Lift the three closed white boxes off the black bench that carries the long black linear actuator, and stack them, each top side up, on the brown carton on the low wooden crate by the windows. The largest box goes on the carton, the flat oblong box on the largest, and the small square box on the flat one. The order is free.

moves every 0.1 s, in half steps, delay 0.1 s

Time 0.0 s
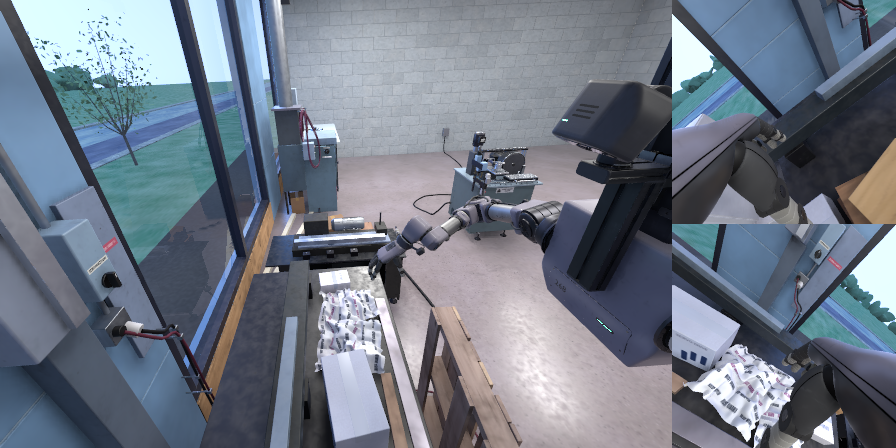C529 R539675456500600500400500496096t515488623i526605624m505606625r484606622l460602603e637628496 L507690248500600500600500504096t515512623i526395624m505394625r484394622l460398603e605667266

hold
B498497501
B493488505
B486476511
B479465516
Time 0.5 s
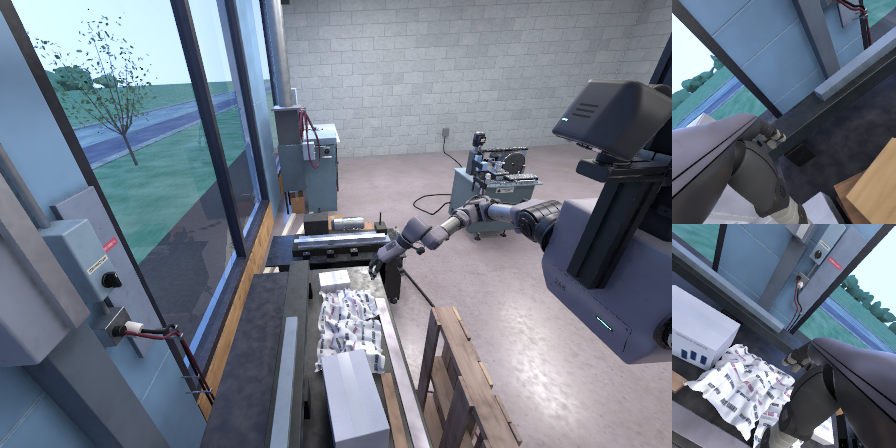C529 R540675459500600500400500495096t515488623i526605624m505606625r484606622l460602603e637628501 L511689250500600500600500505096t515512623i526395624m505394625r484394622l460398603e609667271

B474456520
B470449523
B468445524
B467445524
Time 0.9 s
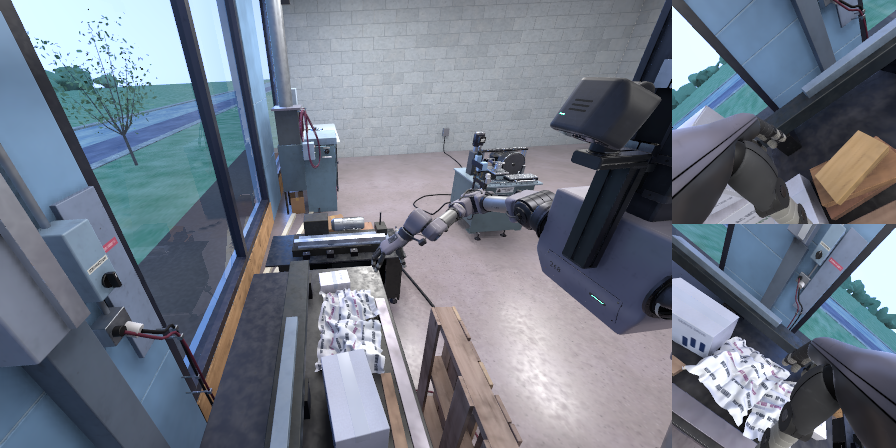C529 R545675473500600500401500488096t515488623i526605624m505606625r484606622l460602603e639628521 L529690263500600500599500512096t515512623i526395624m505394625r484394622l460398603e626667289

B469448524
B472453522
B477461518
B483471513
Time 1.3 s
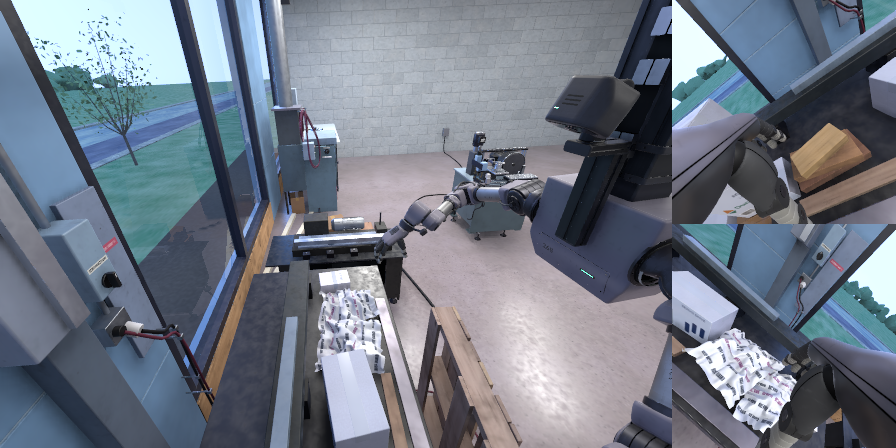C529 R549675487500600500402500482096t515488623i526605624m505606625r484606622l460602603e640628541 L547690277500600500598500518096t515512623i526395624m505394625r484394622l460398603e642667309

B490483508
hold
hold
hold
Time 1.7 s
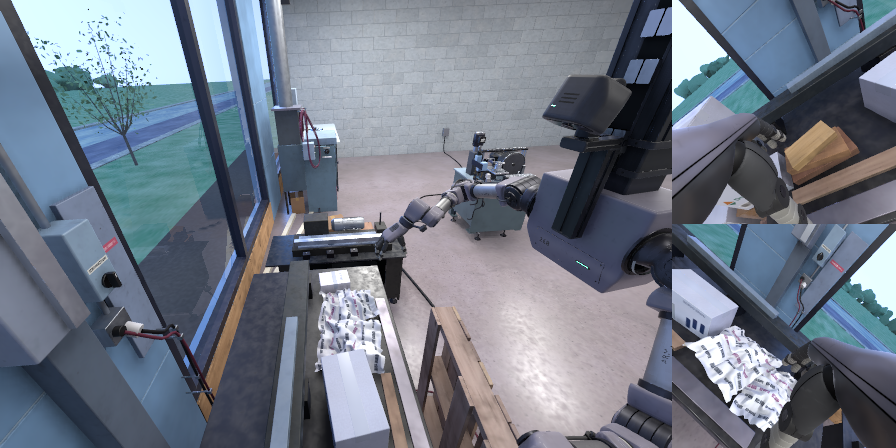C529 R550675490500600500402500481096t515488623i526605624m505606625r484606622l460602603e640628545 L550690279500600500598500519096t515512623i526395624m505394625r484394622l460398603e645667313

hold
hold
hold
R495502496497504498500 L496500505503498500500
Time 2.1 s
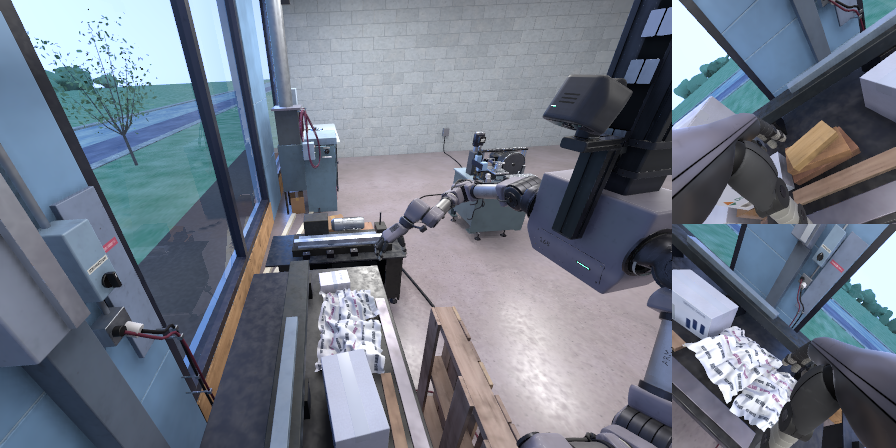C529 R550675490500600500402500481096t515488623i526605624m505606625r484606622l460602603e640628545 L550690279500600500598500519096t515512623i526395624m505394625r484394622l460398603e645667313

R490504487494506495500 L493500512508494499500
R481508468486508492500 L488500523517490498500
R474510458480512487500 L482500534525488496500
R469512452475516484500 L479502542529486494500
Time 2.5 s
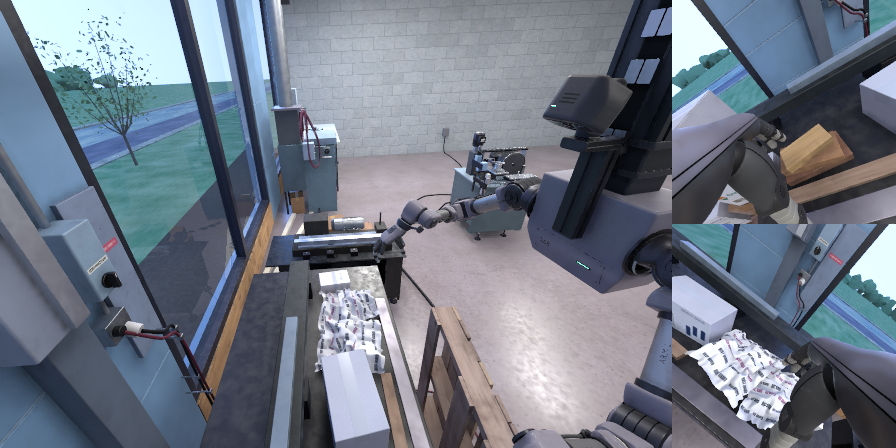C529 R546676484506599490401504487096t515488623i526605624m505606625r484606622l460602603e637655529 L548690284501599511597496525096t515512623i526395624m505394625r484394622l460398603e641667315

R467512448475516484500 L476502545532484494500
R465512446474516485500 L477502548532482494500
R465514444472518484500 L477502548532482494500
R465514446473518482500 L478502546531482496500
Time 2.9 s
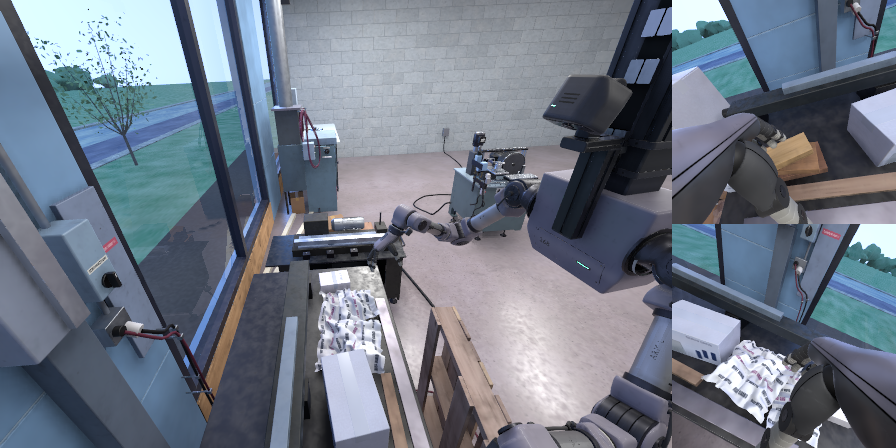C529 R539679472515594469401515497096t515488623i526605624m505606625r484606622l460602603e626668508 L543690295503594534592485535096t515512623i526395624m505394625r484394622l460398603e635666318

R465514446473518482500 L477504548534482495500
R465514446472518484500 L478504546534482495500
R467516448472518484500 L478504546532482494500
R467516448473518482500 L478504546531484496500
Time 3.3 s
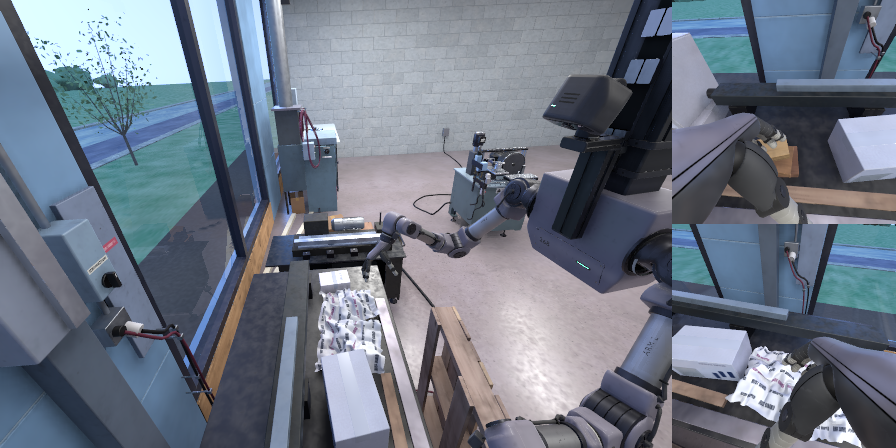C529 R532681460521583448404528505096t515488623i526605624m505606625r484606622l460602603e619672494 L538690306500583556586472542096t515512623i526395624m505394625r484394622l460398603e632665321

R466516445473518482500 L477504548531484496500
R466516445472518484500 L478504549534482495500
R470516447474518485500 L480504547532482494500
R468516446474518485500 L480506547532482494500
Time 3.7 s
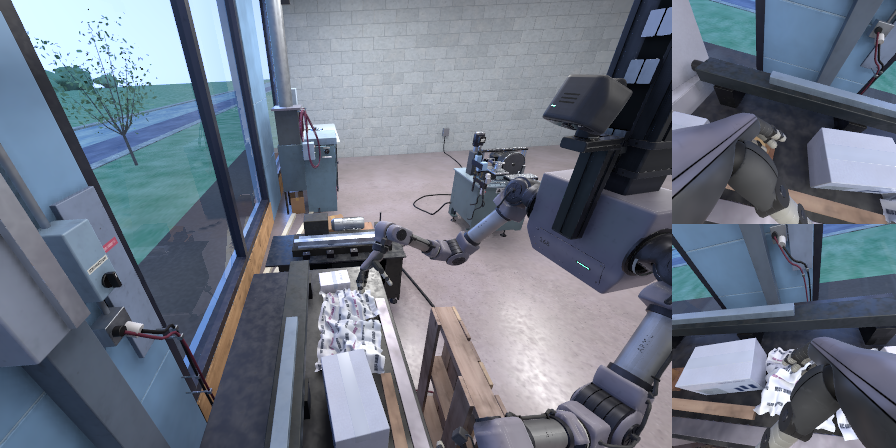C529 R525684448523568430410542510096t515488623i526605624m505606625r484606622l460602603e613672484 L533691317495568573579458544096t515512623i526395624m505394625r484394622l460398603e630665325

R466516445472518484500 L477504548531482496500
R468516446472518484500 L480506547531482496500
R470516447475518484500 L481506548532482494500
R470518447475518484500 L481506548532482494500
